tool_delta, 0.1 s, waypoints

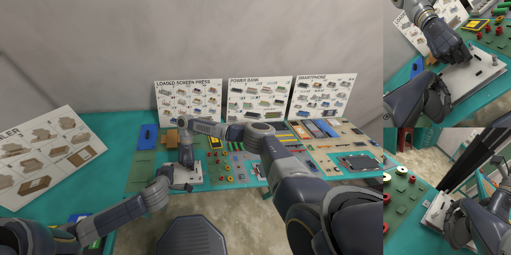R -7 634 289, 0 100 -1, 4 -1 -100, 0, tips 18 38 106, 21 53 108, 7 45 63, -10 43 56, -22 41 51. L -98 635 211, 1 100 0, 4 0 -100, 0, tips 18 -37 106, 19 -52 108, 7 -45 62, -10 -43 56, -22 -42 51. Base. Camera 667, 0 76 65, 100 0 0

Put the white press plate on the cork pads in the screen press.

R501500503500500500501t502507497i500492495m500500500r500500500l501499501 L501500502500500500501t500493496i502508496m500501501r500500500l500500500 B500500500
